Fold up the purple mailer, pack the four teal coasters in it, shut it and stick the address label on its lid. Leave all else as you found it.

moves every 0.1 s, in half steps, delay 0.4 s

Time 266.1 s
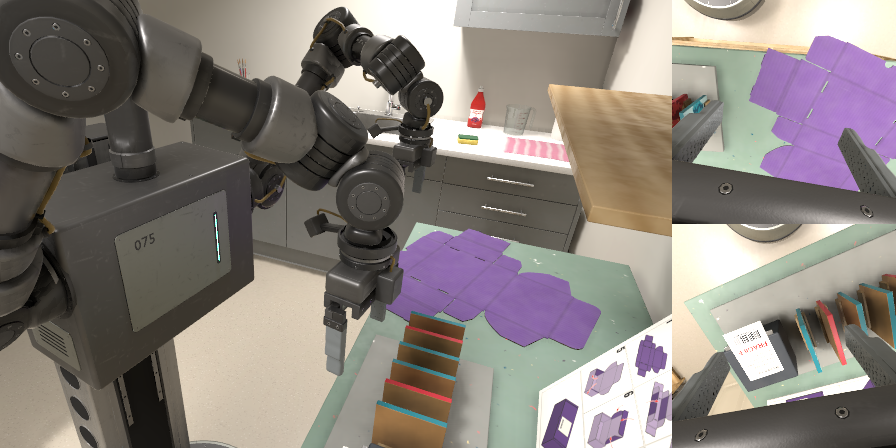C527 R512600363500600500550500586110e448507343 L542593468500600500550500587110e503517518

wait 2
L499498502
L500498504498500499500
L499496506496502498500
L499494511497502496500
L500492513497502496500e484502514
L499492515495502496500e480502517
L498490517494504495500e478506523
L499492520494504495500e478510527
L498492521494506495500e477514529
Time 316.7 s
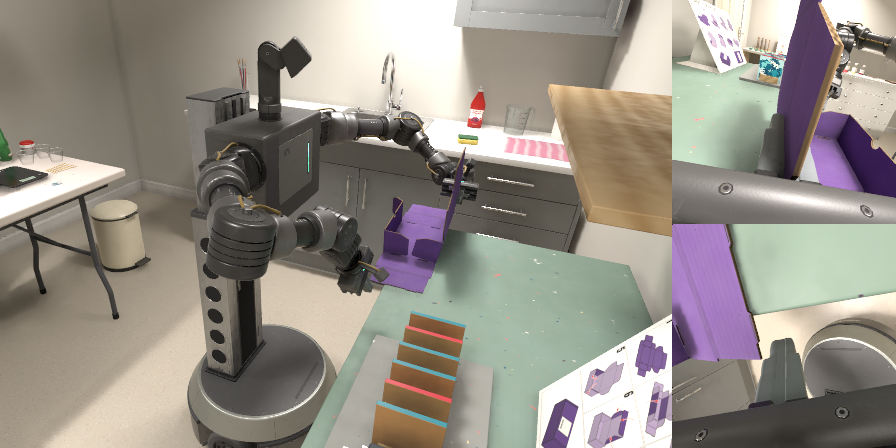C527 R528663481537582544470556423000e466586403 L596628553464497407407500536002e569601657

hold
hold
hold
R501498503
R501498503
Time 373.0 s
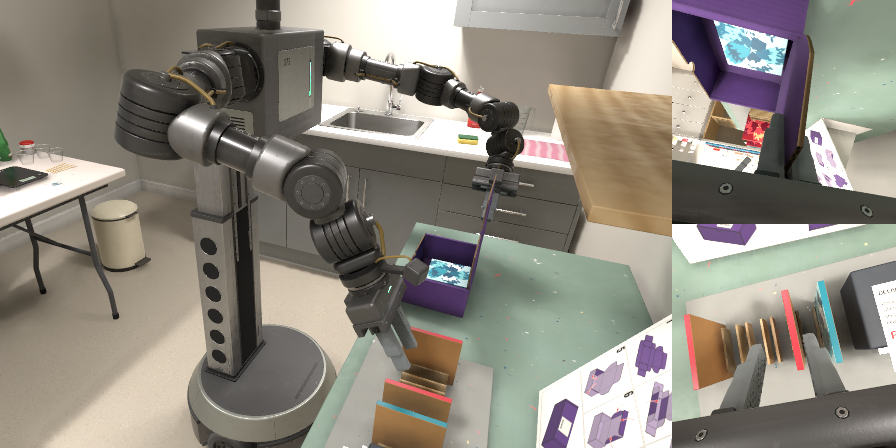C527 R531616372549586483464502407037e441535399 L600617499472571435592500460002e575550589

R499500502
hold
hold
hold
hold
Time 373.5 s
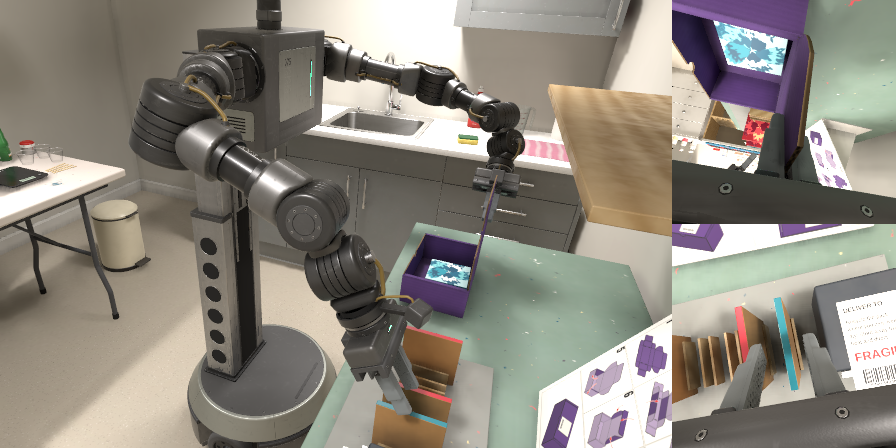C527 R531622360548586482465500406037e446538399 L600617499472571435592501460002e575550588

R501500503
hold
hold
hold
hold
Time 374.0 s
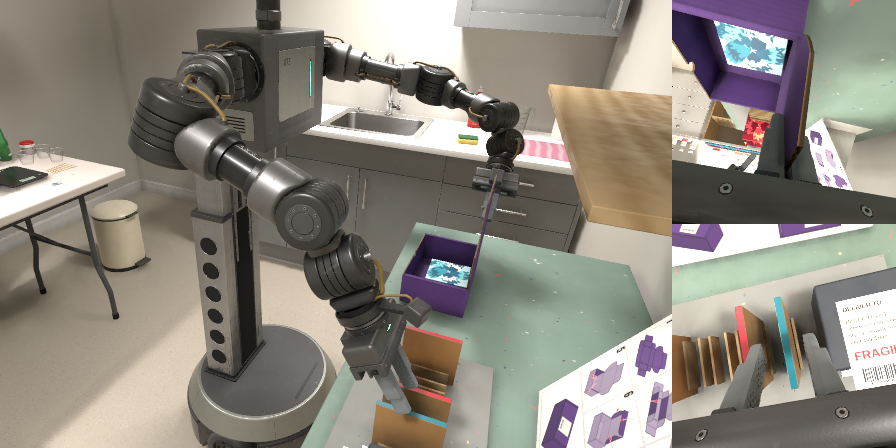C527 R531622360548586482464500407037e445538399 L600617499472571435592501460002e575550589

R513526497e523506503
R522550491500500500489e544518506
R522554491
R516544495498502499463
R506522496
R498504499
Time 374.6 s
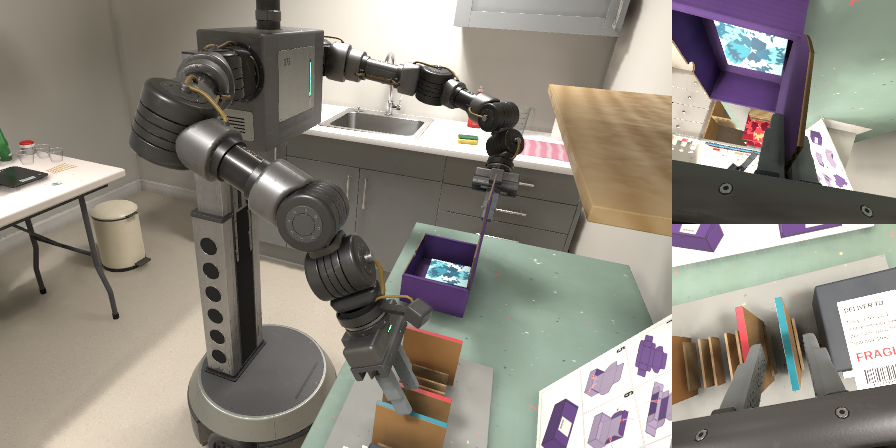C527 R533626360548586482465500406037e451540400 L600617499472571435592500461002e575550589

R497498501500500500500
R499498502
hold
R499494502
R486470506
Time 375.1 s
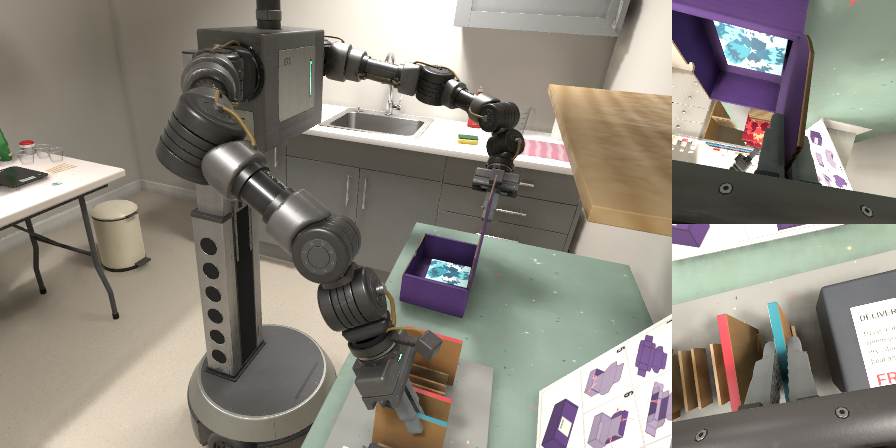C527 R535633359548586481464500407009e454544401 L600617499472571435592500460002e575550588

R472442511
R463424515
R460418518
R456408521
R456404530503500499500
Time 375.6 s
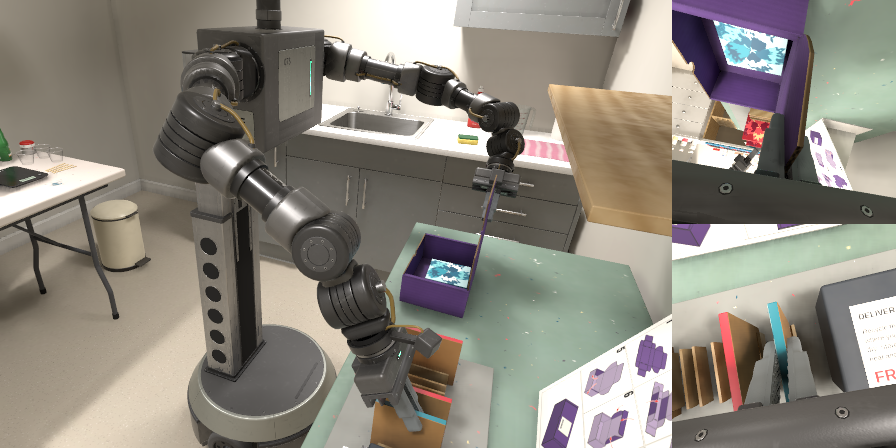C527 R534630360548586481464500407009e449540400 L600617498472571435592501460002e575550588

R472422557505500498500
R491442587511500496500
R505456607513500495500
R512466615513502495500
R518472618513502495500e504486502
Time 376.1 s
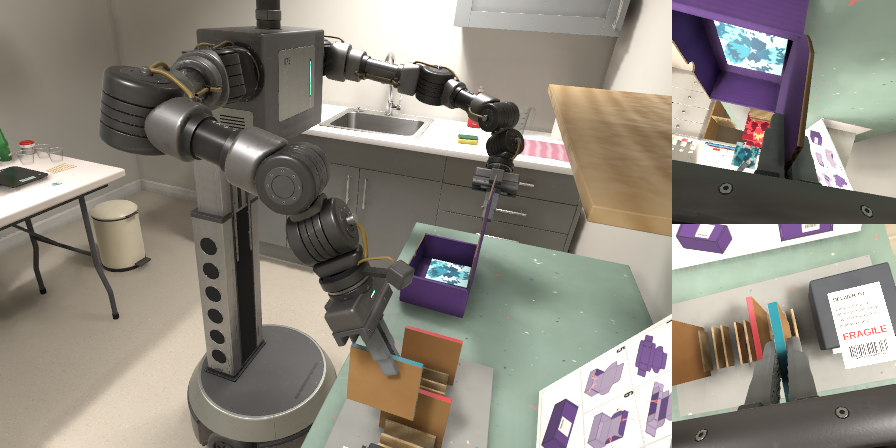C527 R524609365548586481464500407009e434534399 L600617499472571435592500460002e575550588

R524478614513500495500
R532486612511500496500
R540496609510500498500
R552506603508500497500
R556516599508500497500e583484503
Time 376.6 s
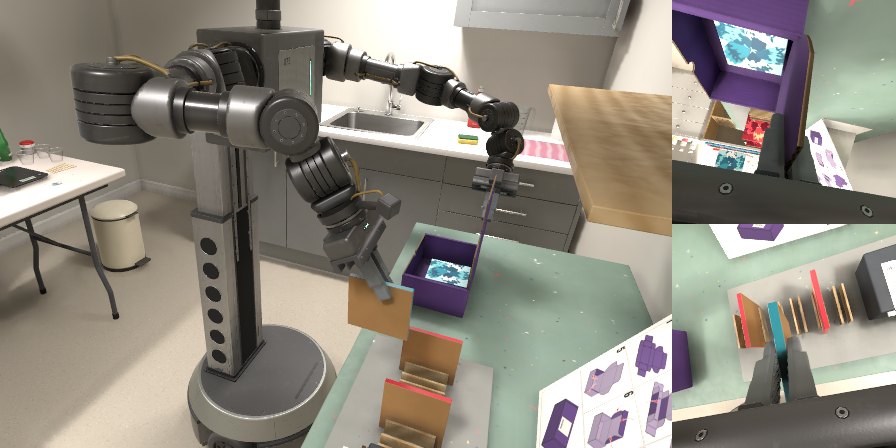C527 R525597395552585490462513408009e429531400 L600617499472571435592500460002e575550589

R562524595506500496500
R569528592506500496500
R570530593509500495500
R571530595514502494500
R568530598523500489500e575526519
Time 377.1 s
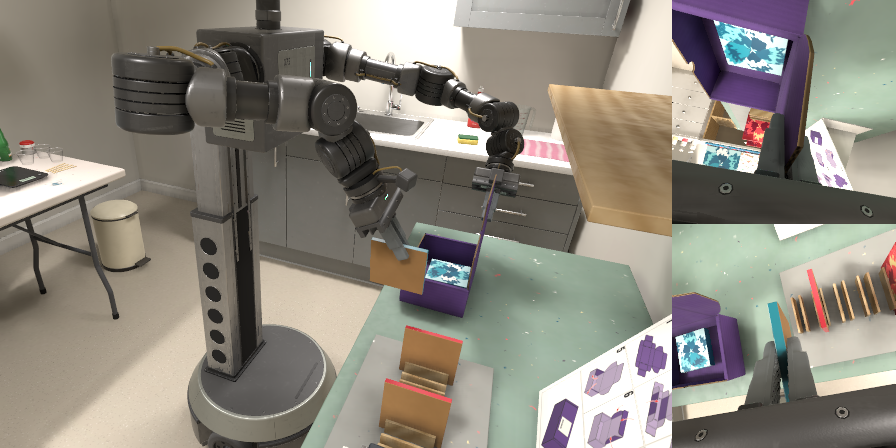C527 R538598423554584496462521410009e449527400 L600617499472571435592500460002e575550589

R565530599532500485500e555536516
R563528602540500482500
R557524597543500481500
R535512560529500487500
R513502520
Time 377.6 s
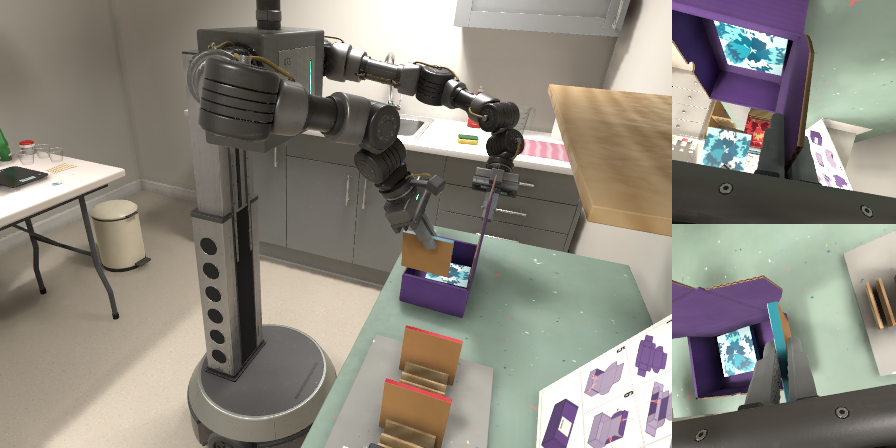C527 R557607448559580508463536414009e472533405 L600617499472571435592501461002e575550588

hold
R496498498501500498500
hold
hold
hold
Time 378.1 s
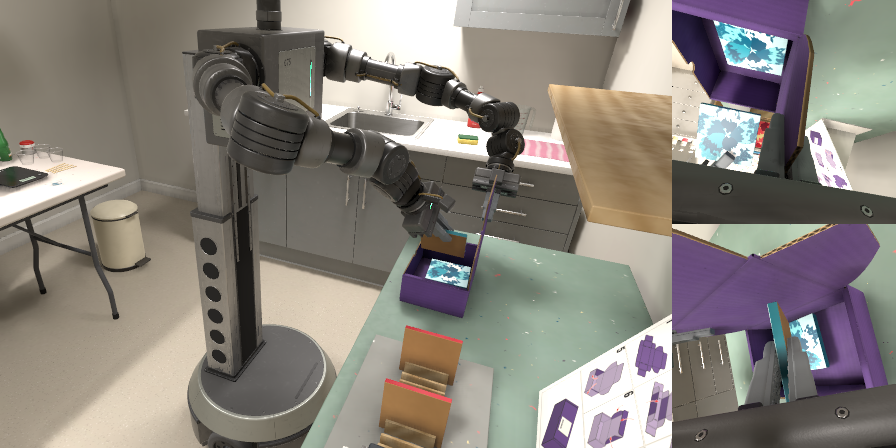C527 R568612465567570526468558425009e476542407 L600617499472571435592501460002e575550589

hold
R497496501
hold
hold
hold
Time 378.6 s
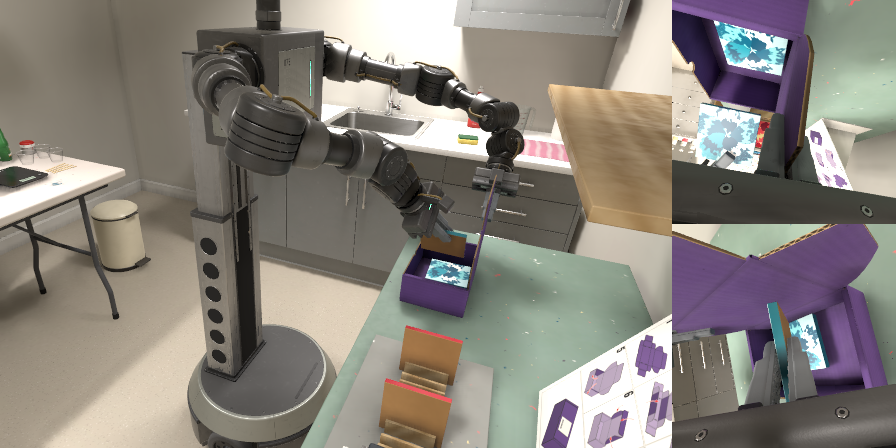C527 R567612465567569526468559426009e476543407 L600617499472571435592500460002e575550589

R518528527504500497500
R536556553508500497500
R543570561508500497500
R540566555506500496500
R527560540506500496500e534548530
R515552523504500497510
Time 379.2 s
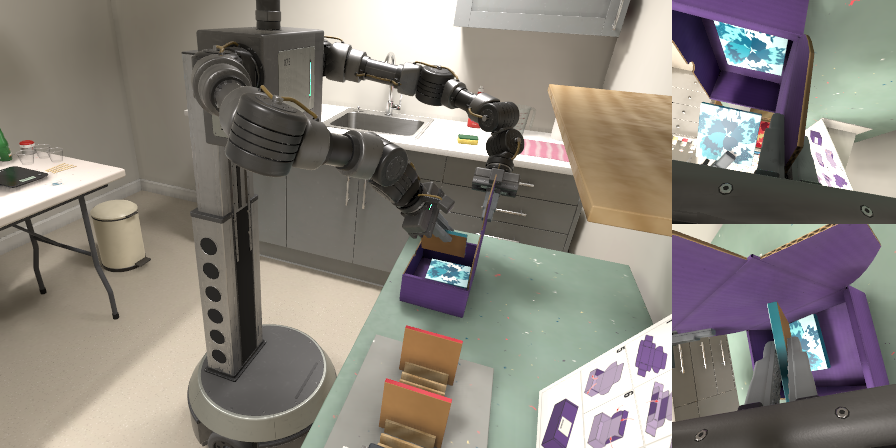C527 R569613467568569527469560426009e477544408 L600617499472571435592500460002e575550589

R505532509
R500510504
hold
R499498502500500500525
R500498504
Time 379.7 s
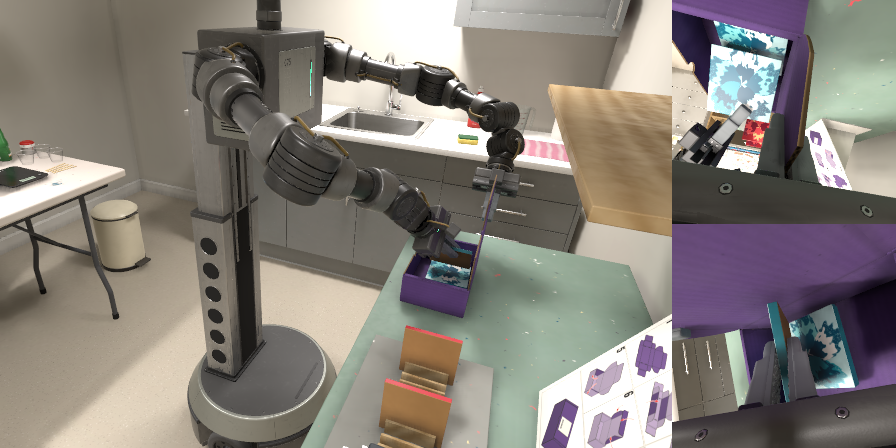C527 R578632479569566531470564430009e489559417 L600617499472571435592500460002e575550589

R502498505500500500533
R503504504
R503512499498500499512
R503524495495500502500
R502532492488500505500
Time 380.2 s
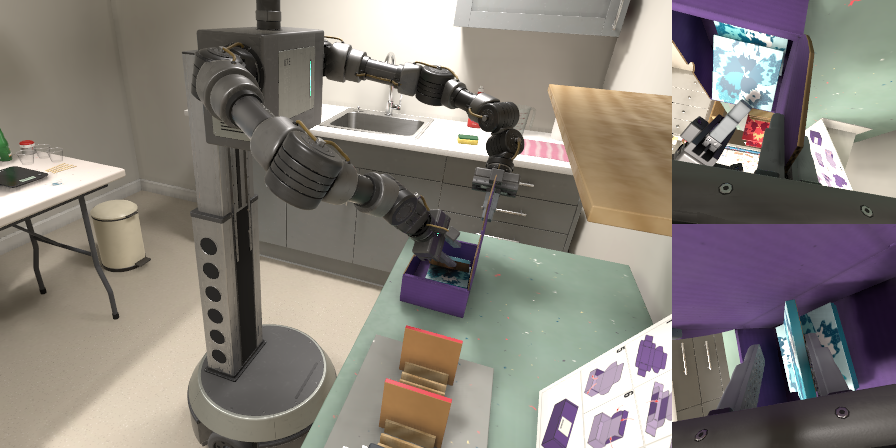C527 R578632480569565531470565430051e489560417 L600617499472571435592500461002e575550589

R500538496480500508500
R498542495474500512500
R497536492471500515500
R495528488469500514500
R490518484467500513500
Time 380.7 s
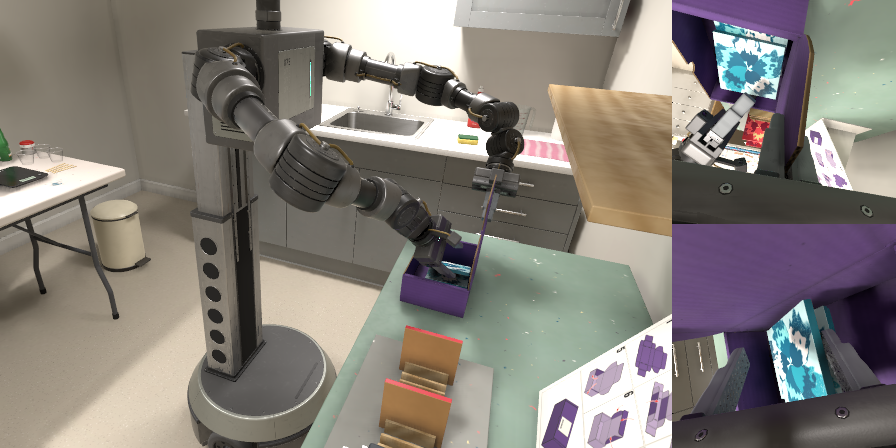C527 R579637479568568528469561427070e491561419 L600617499472571435592500460002e575550589

R486506480467500513490e540474531
R478482480474500512500e528462516
R469462487486502506476e508460497
R461436483510502498500
R460420476530504493470
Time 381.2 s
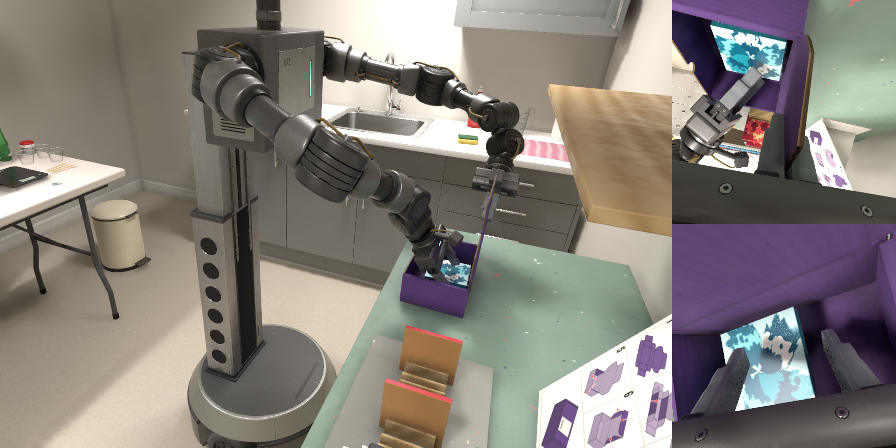C527 R578646476559580508464535414070e501559426 L600617499472571435592500461002e575550589

R468428466539512497500
R476450463541522507471
R485470462540528518500
R491482460541532525500
R491488460541534529500
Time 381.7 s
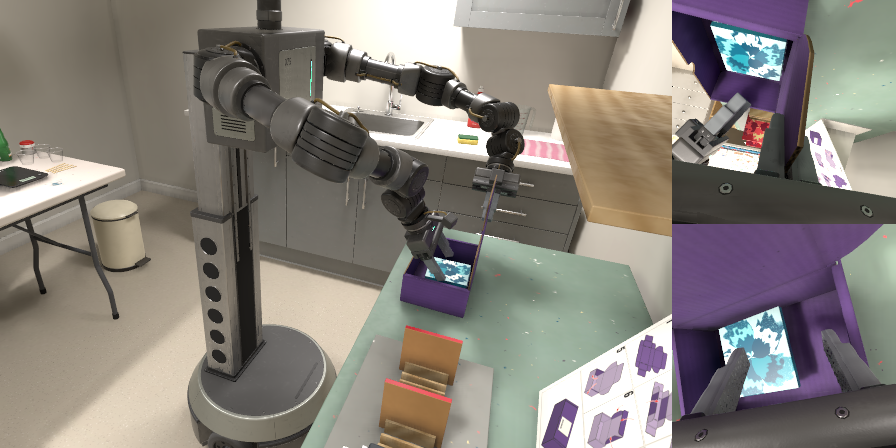C527 R570634471557582506462533414068e496550420 L600617499472571435592500461002e575550588

R490488457540536531500
R490488457539536530500e490488493
R489488459539536530497
R491488460539536530500
R493488459539534530500
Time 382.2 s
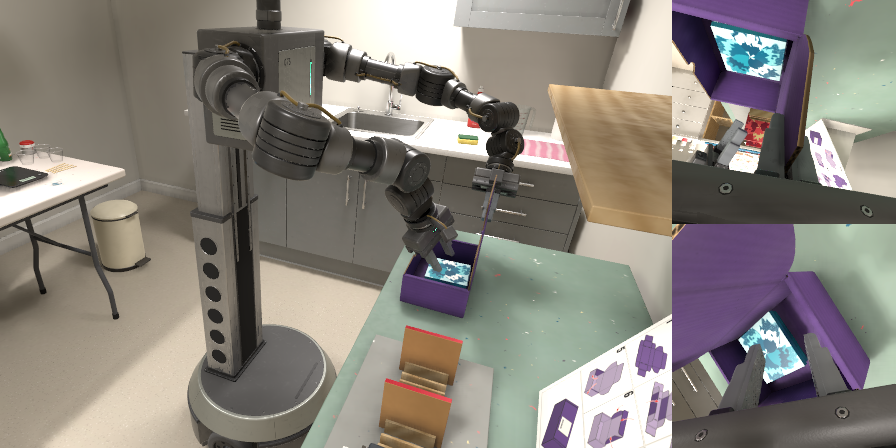C527 R566626460547585523435552445039e484546411 L600617499472571435592501461002e575550589

R492486458540536531500
R492486458540536531500
R495486460540534528500
R499486462538534527500
R506486461532534525500
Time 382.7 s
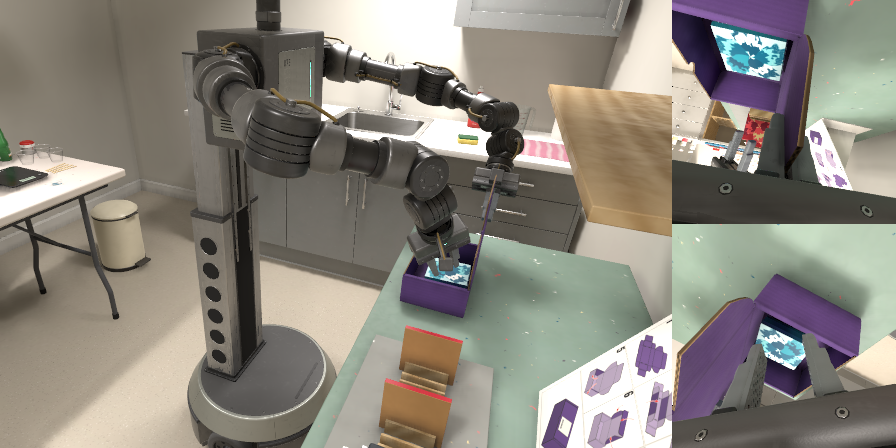C527 R564623448534585541409541489036e481545410 L600617499472571435592500461002e575550589

R519488462528532520500
R538492463520530514500
R557496466512526508500
R567498473505522504500
R568500484500520500500
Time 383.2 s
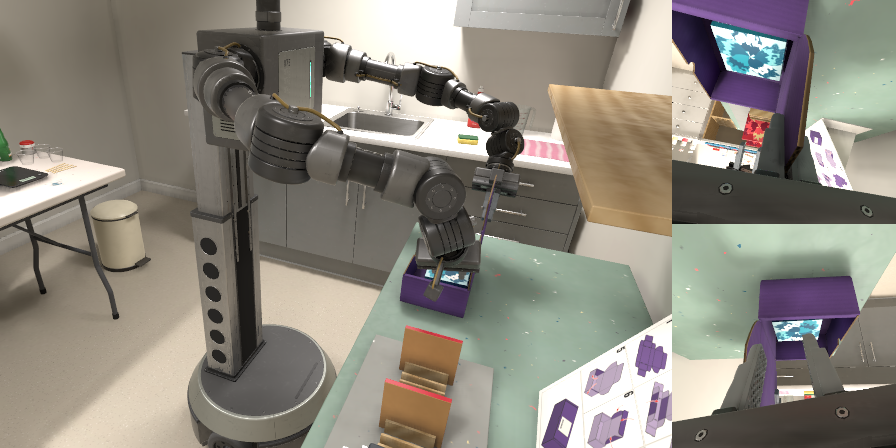C527 R563619437529575560406512531036e483547411 L600617499472571435592500461002e575550589

R556500514498512499500
R537500538498506499500
R518498531
R504498511
hold
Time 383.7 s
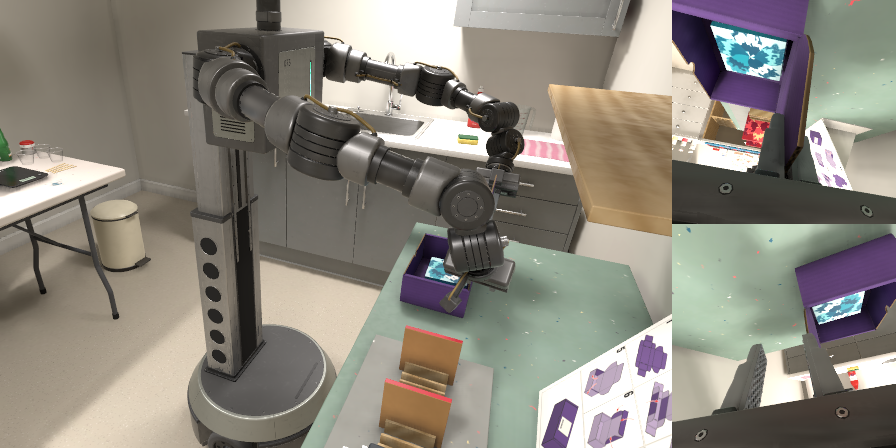C527 R580618429539570560416500554036e499549422 L600617499472571435592501461002e575550589

hold
R497500521500492500500
R491500540500484500500
R475498550500476500500
R461498552500472500500
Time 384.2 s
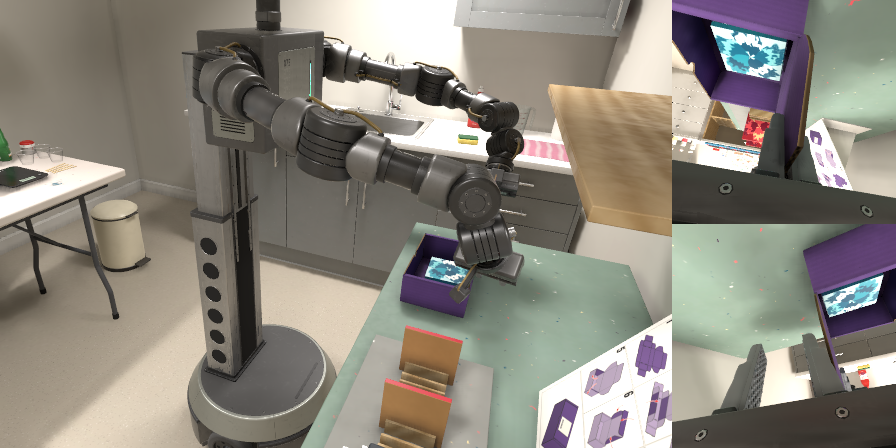C527 R583618434539571559417500555036e499550423 L600617499472571435592500461002e575550589

R475498555500480500500
R502498555
R515500552
R521500557
R523500558
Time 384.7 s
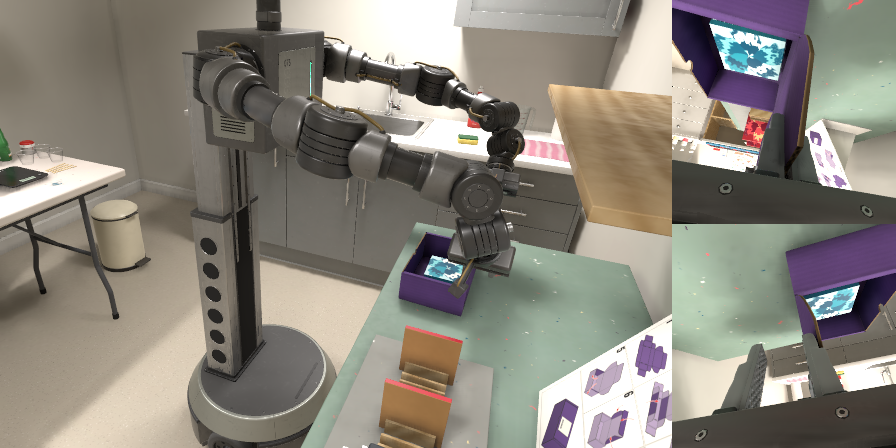C527 R578618442530571564409501541035e499549422 L600617500471571435592501460002e575550589

R523500549501500498465 L500496496498496499530
R514500527
R504500511 L502496496
hold
hold
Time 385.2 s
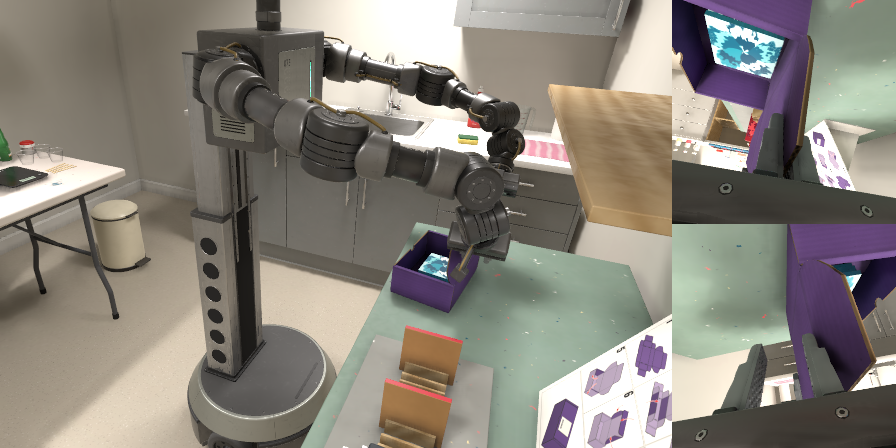C527 R581618456527571565408500538035e501550424 L600617499471571436591500459004e575550588

hold
L503502508
L515504537500498500500
L530508566500496500500
L536506585
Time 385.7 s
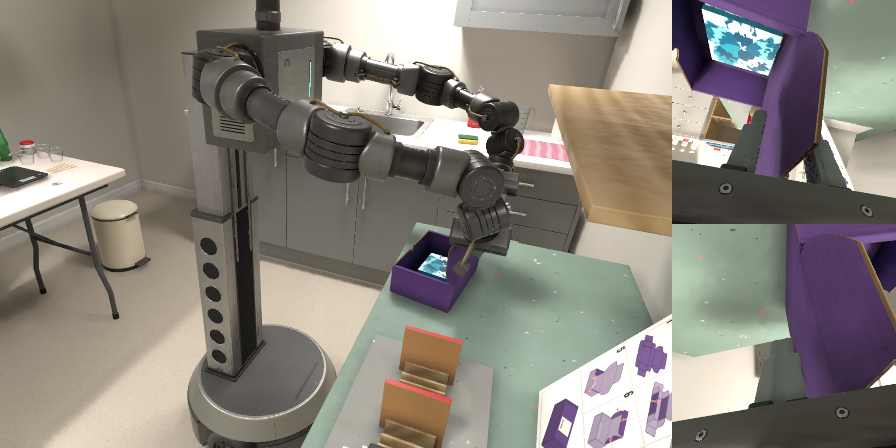C527 R583618459528571565408501538000e502551425 L600616499472571435592500460034e575550589

L536502585498498499500
R496500503499500497500 L536498571498496495500
R494500504497500492500 L536498553495490491500
R489500504494500486500e461506470 L540496527493478488500
R486500502492500480500 L539492502491472482500
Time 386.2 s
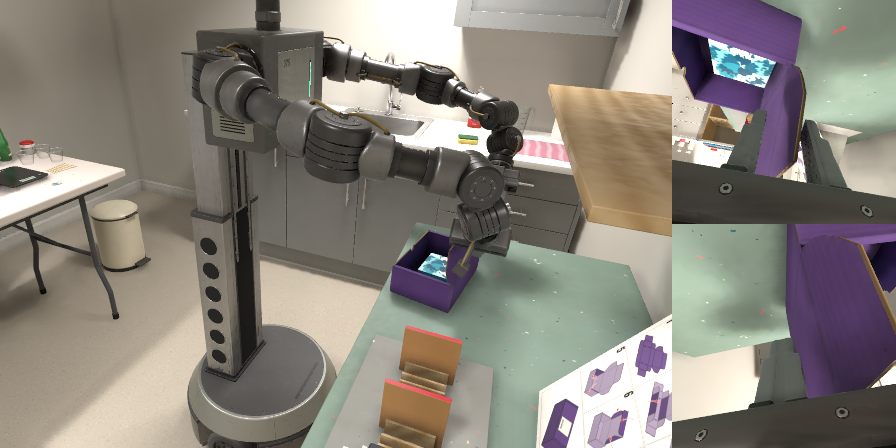C527 R583618459528571565408501538000e502551425 L605618511473571435593500462034e577551599

R484500505492500480500 L512490475490480479500
R487502505494500481500 L480492459491492482500
R492500503496500489500 L462498459496504489500
L456506467500514496500
R502502501501500498500 L446512482504522497500e502492487
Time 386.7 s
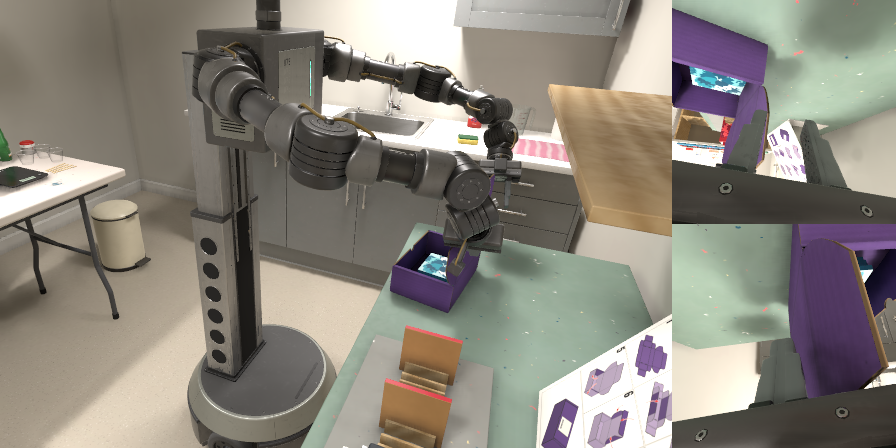C527 R581618460536570561408514538000e492554418 L616617521493569428597487478034e578555617

L441514498505526498500
L451508487503518499500
L464502469
L476500455
L481500448
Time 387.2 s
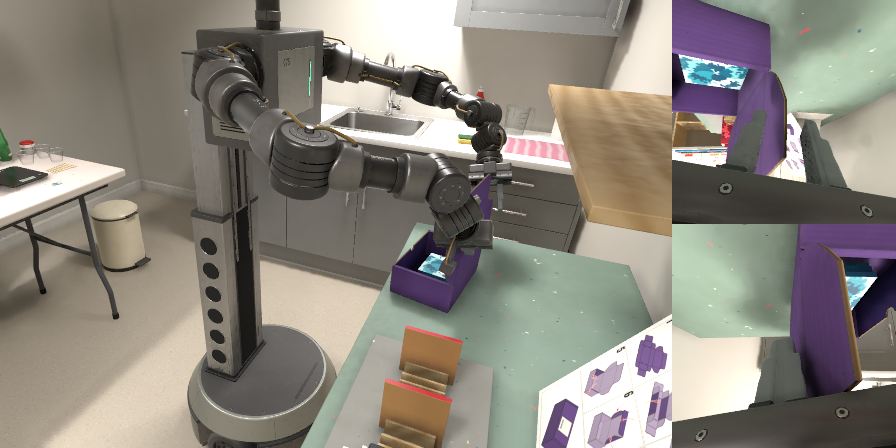C527 R579618461541569560410521538000e489555416 L605618513491568428593479468034e578555616

L483500449
R500504500500500500516 L486500455500500500466
R502502501 L494500472
R502502501
L500500500
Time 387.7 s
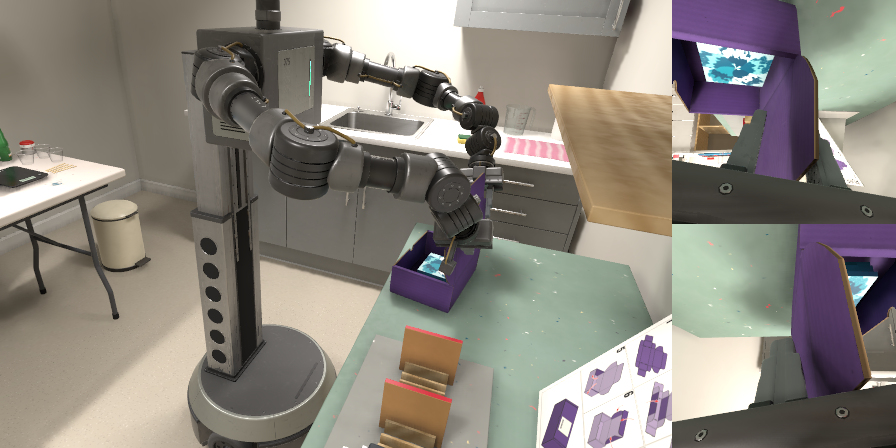C527 R579618461541569560410521538000e489555416 L596618504487569429591479463034e577556607

hold
hold
R496502503499500497500 L504498497497498496500
R488506505495500487500 L495500502494496486500
R477510511489500472500 L487504505487496471500
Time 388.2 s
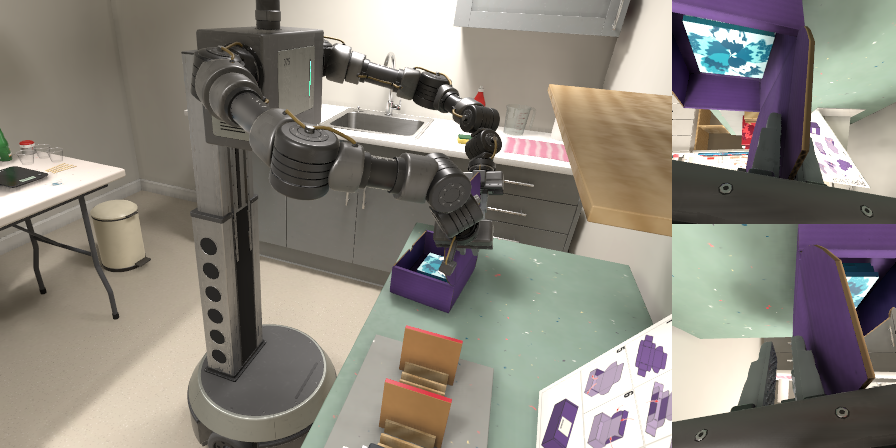C527 R579618461541570559410521538015e489555416 L594619499486569429590480462005e577557604

R469516514484500461500 L479510507482494460500
R467524513482498455500 L476514508478494454500e492544567
R468530511482498451500 L478518505477494451500e485552562
R473536509482498451500 L480520504476496455500e480560550
R479538507484498456500 L486522502479496461500
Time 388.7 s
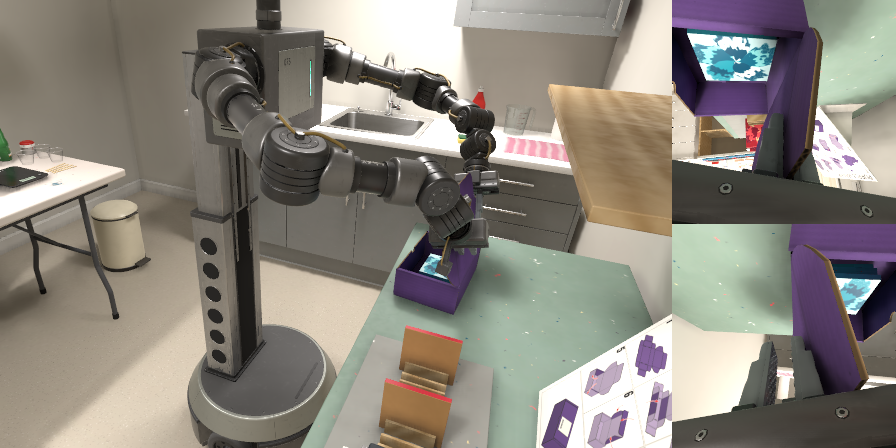C527 R577619462551566555414536536015e479559411 L592620500494567426586466462004e577561612

R482536500486498464522 L490518502484498470500
R477528475 L496510500492498485500
R469522445499500493537
R459508429500500500500
R450494433498500508521
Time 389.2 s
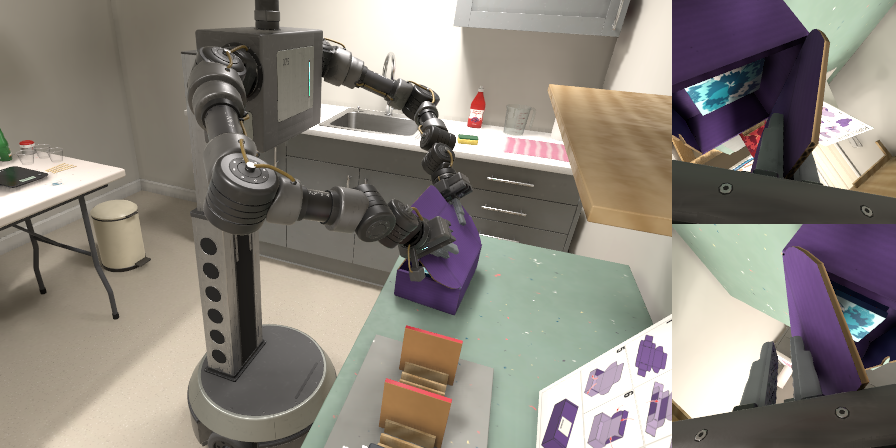C527 R570623465575549545437573527014e463570408 L585625503521548415562426474004e572575624

R457468456497506525500e473442478
R471434486497510538500e507424481
R489408508494514544500e537416487
R497406519493514546500e566412497
R506422534494512539500e582428509
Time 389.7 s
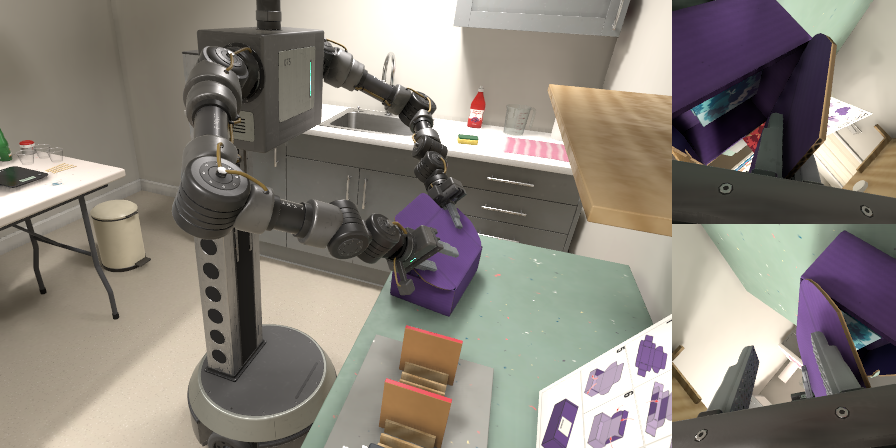C527 R564621454578546544440576527052e453567405 L584626502521545413559423474004e571576624

R510442552497510530500e590444522
R518466576498506517500
R525484595498502508500
R529498604
R530504606
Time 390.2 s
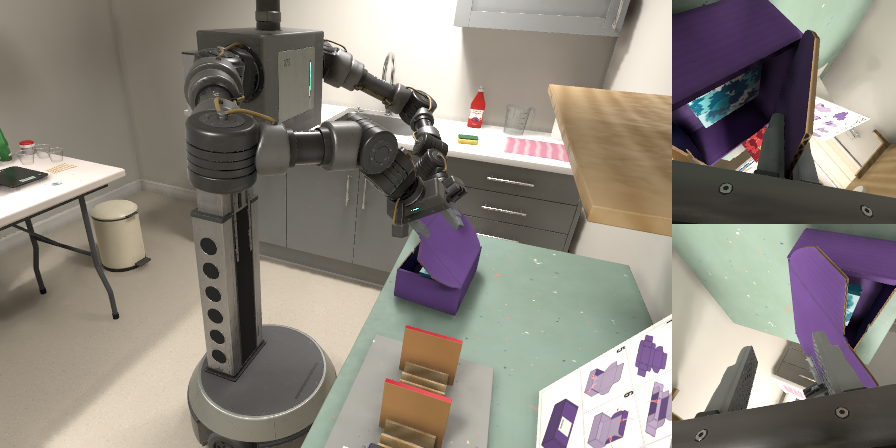C527 R560601456561572533421552533054e463547403 L585626503523547415559424474003e571575624

R527512604e584504550
R521518597e575506550
R512514562
hold
R500500500
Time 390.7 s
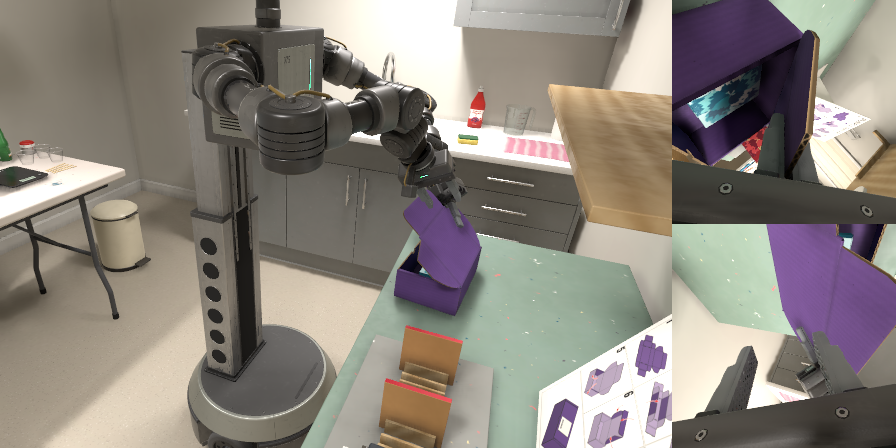C527 R567597483555577531418545534054e492544416 L585626503523547415559424474003e571575624

R499500497
hold
hold
hold
R502502501
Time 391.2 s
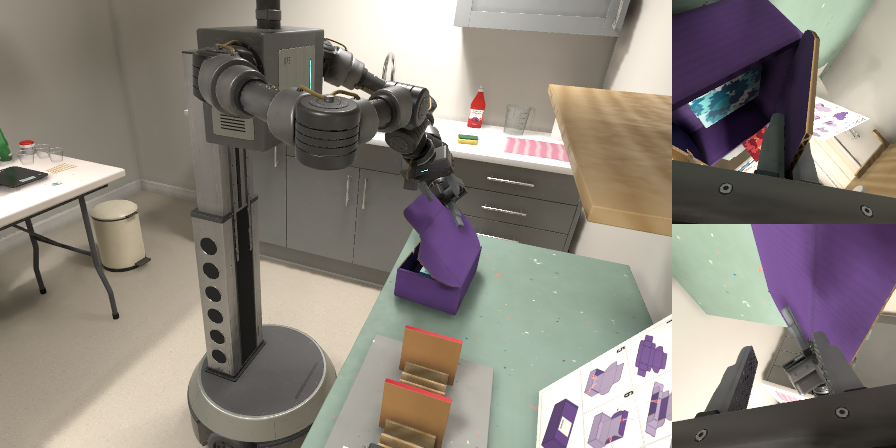C527 R569599494555577531418545534054e498545421 L585626503523547415559424474003e571575624

hold
R500500500
hold
hold
R504524551500514500500
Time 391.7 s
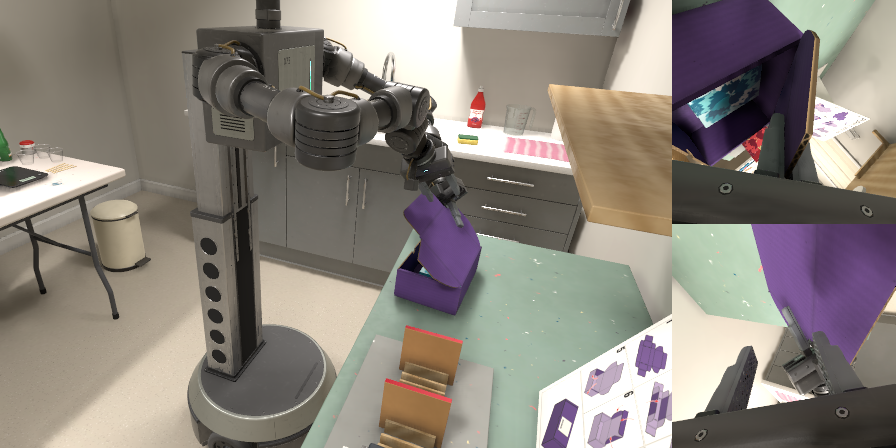C527 R570600494555577531418545534054e498545421 L585626503523547415559424474003e571575624

R507546595500524500500
R504554578500518500500
R498552532
R495556506
R498554495e491540500
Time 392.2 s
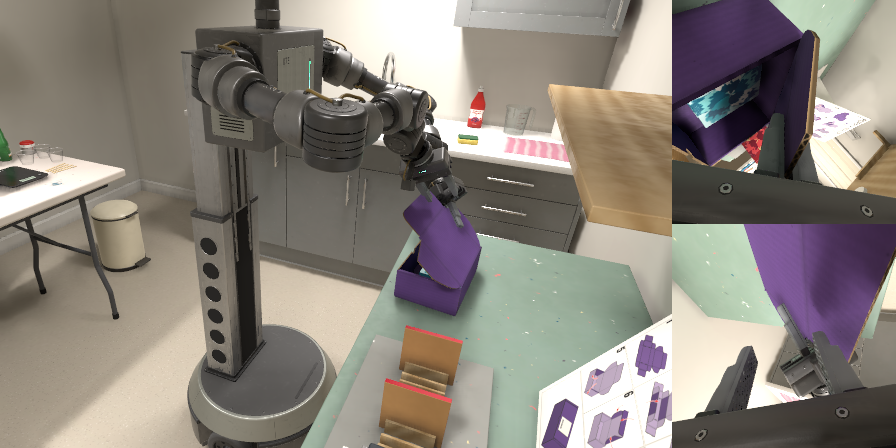C527 R570604504558577526421545542053e506548429 L585626503524547415559423474003e571575624

R509544491e492530498
R518534491
R522532491
R521530488
R514522489
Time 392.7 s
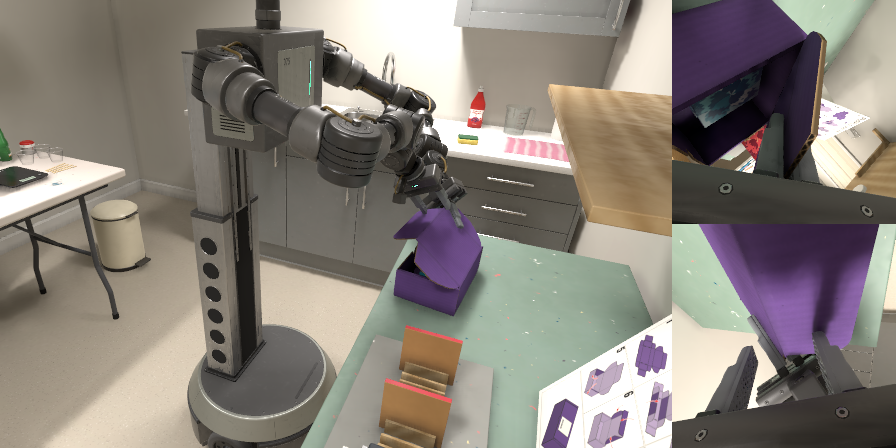C527 R570616507559577524422545544053e508556432 L585627503523546414558423475004e571576624

R508512493 L496496500496500500500
R502516496 L492504503490500493500
R498524499 L488510505486500484500
R497526501 L488512505483502480500
R498524499 L487512505484502483500
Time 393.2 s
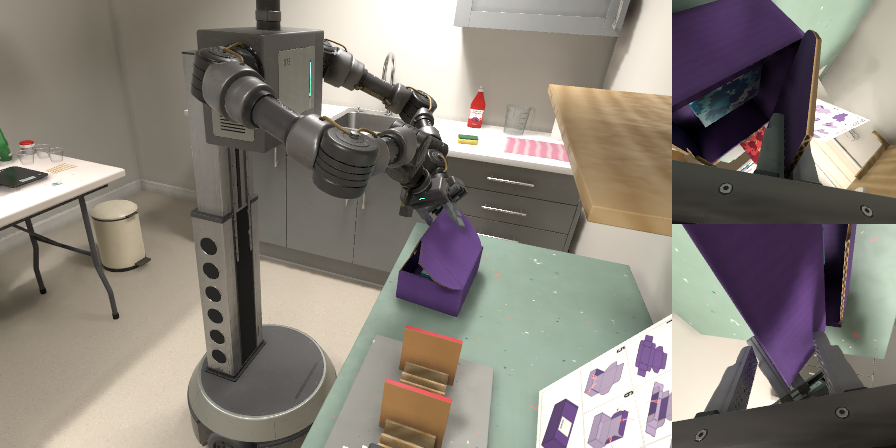C527 R574622505558577525422544544054e506561432 L586626503524547415559423474003e571575624

R498522499 L487512503484500483500
R496522498498500499516 L487514503482500482500
R490516502 L488514501483502485500
R487512505499502497527 L491512500486502488500
R486512506 L492508498488500492500
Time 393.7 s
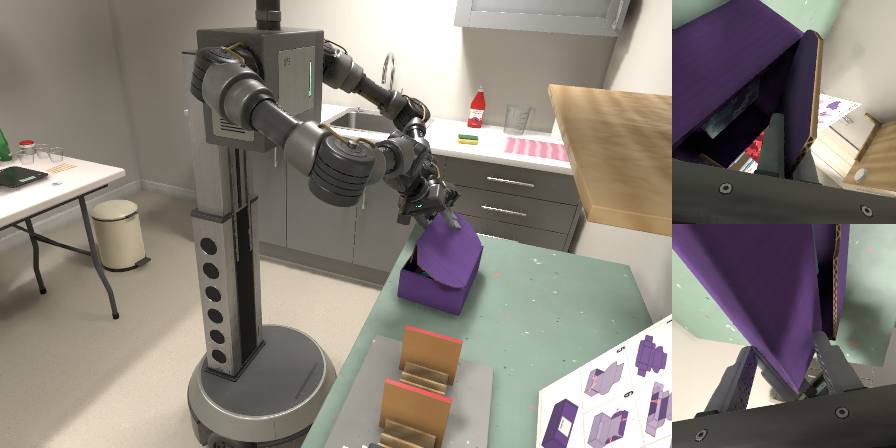C527 R574628506558577525422545544054e505565432 L584629504531535411545413481003e567583626

R486514506500500500500 L494508499489498495500
R491512505
R494510504 L495506497491500500517
R496506503
L495504497
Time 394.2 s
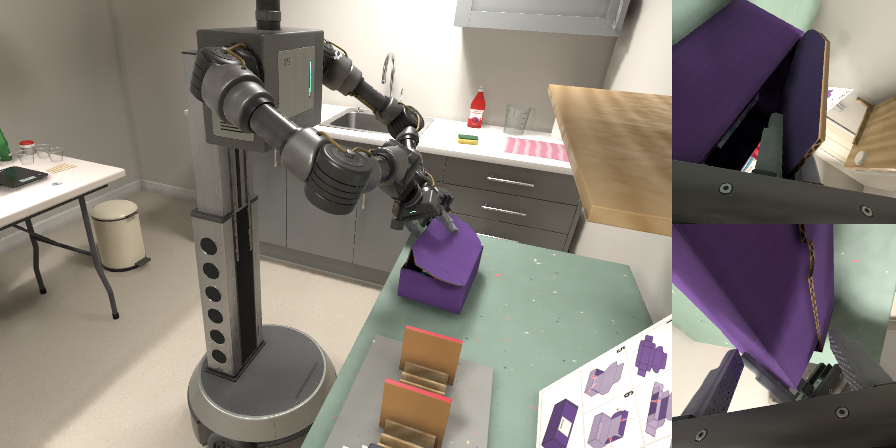C527 R570632507559577524423546544082e503569433 L583631505533525409533407487005e563590627

R497504501
hold
hold
L498498504
L493492519
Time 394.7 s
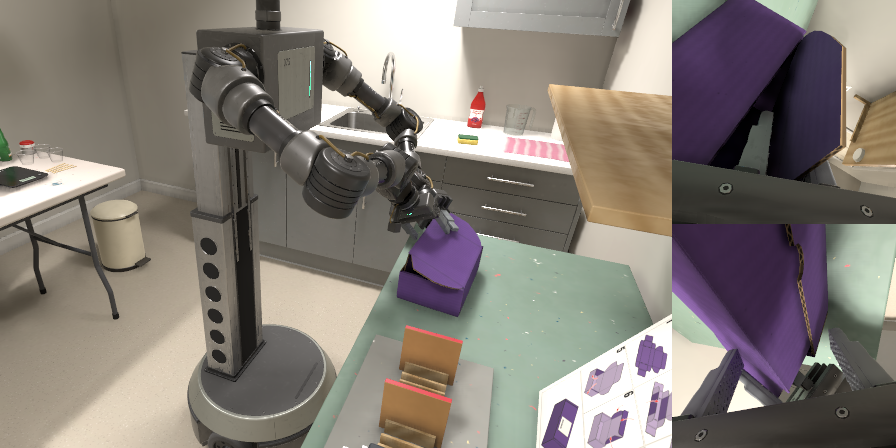C527 R569633508559577524423546544082e503571433 L582632504534522408533406489022e562592626

L490486539e504482538
L505486558500504500500
L524490570500508500503
R497508501 L534494577503510499500
R495516502 L535492575503510499500
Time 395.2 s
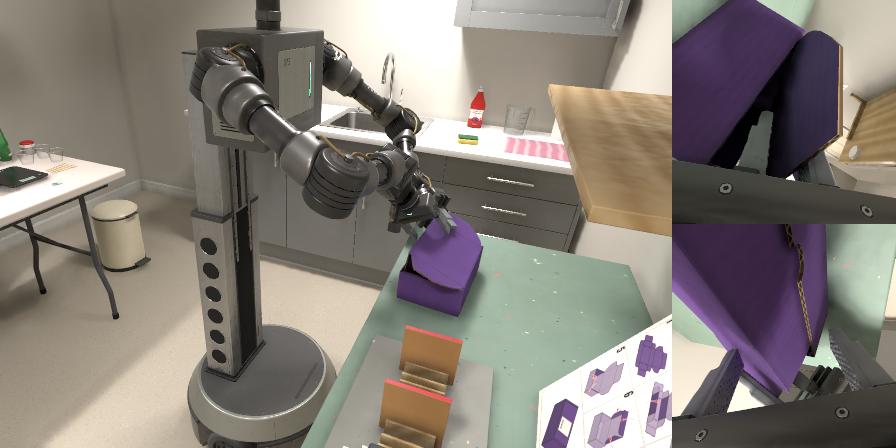C527 R569633508559577524423546544082e503571433 L581630509534521408533406490022e562591631

R495526502 L535492575500508500500
R495530502e496512503 L532492567503508504495
R496530503 L534486535517500515500
R497526501 L533484501532490529490e538426492
R498524499 L532480485540484535500e549412468
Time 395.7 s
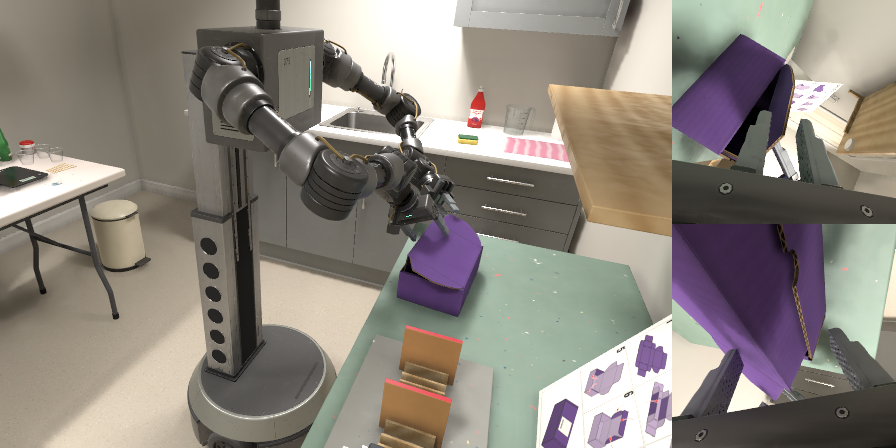C527 R569635508559577524423546544082e502572433 L588628527527522406532406487025e563583645

R499518497 L529480485543482535495e547414454
L528478489543484535500e543416439
R497500496 L529478490542484536497e541414426
R483462489 L529478490542484536500e536416409
R468422475500500500497 L528478489544482537495e527422400
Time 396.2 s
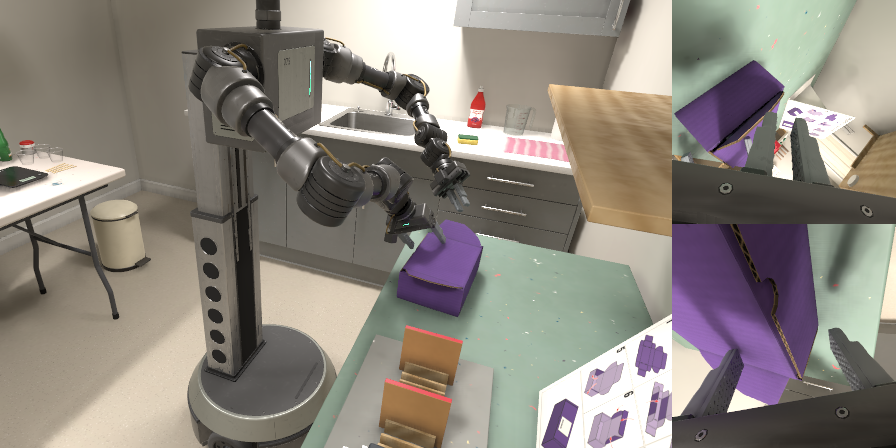C527 R568641509560577524423546544082e501575433 L597623531525552419556423468010e571562646

R460420449497502496500 L523474489544482537500e518422386
R459444429493504492494 L518474491541484534500e513434384
R464470406488506488500 L510482494525490521500
R464490391486506487496
R466496388486506484500
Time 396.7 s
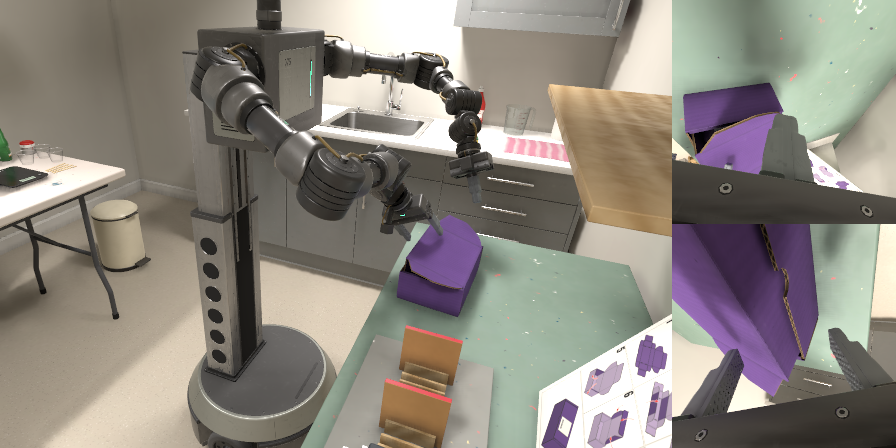C527 R562630503560576523423547544079e498567427 L605617530512585449582463457000e579541622

R464496387486508484496
R463498386486508484500
R462498383486508482496e372496462
R461498385486508482500e376492470
R460496387484508483496
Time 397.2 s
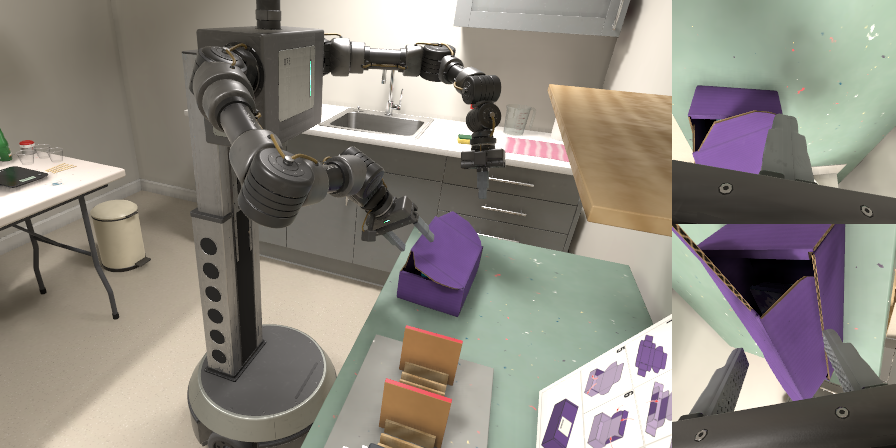C527 R553626475571570511433561541068e472566410 L606615529505591459587475457000e580536613

R458496390484506483500
R456496389486506482496
R453496392486508482500
R449498390484508483497
R448498392484508483500
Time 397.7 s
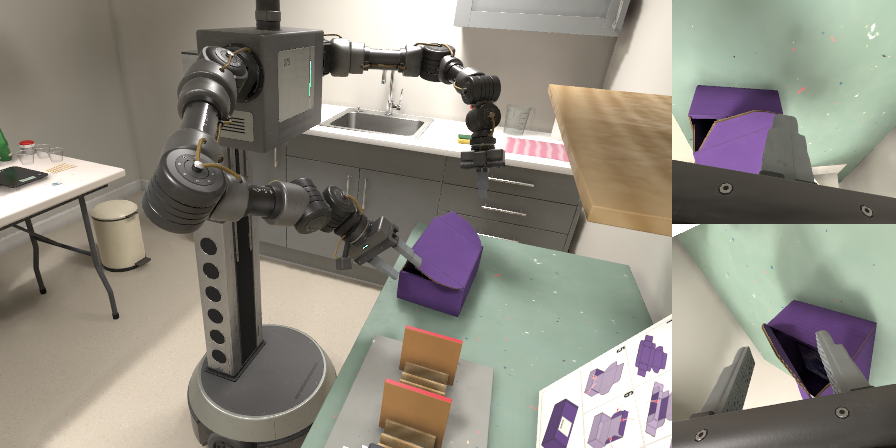C527 R542625444581559497446576536060e440564403 L606615529505591459587475457000e580537613

R447496396486508484496
R443496398486508484500
R440496399486506484496
R438496398486506484500
R436496399486508482496
